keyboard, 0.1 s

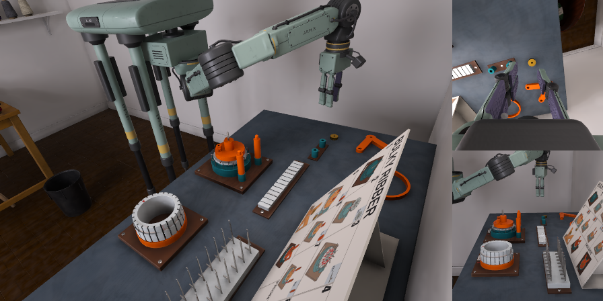R 294 367 794, -2 100 0, 81 1 59, 35. Base. Camera 516, -6 55 83, 99 11 0

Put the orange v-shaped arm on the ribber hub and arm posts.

> d15 f11 s10 e11 z2
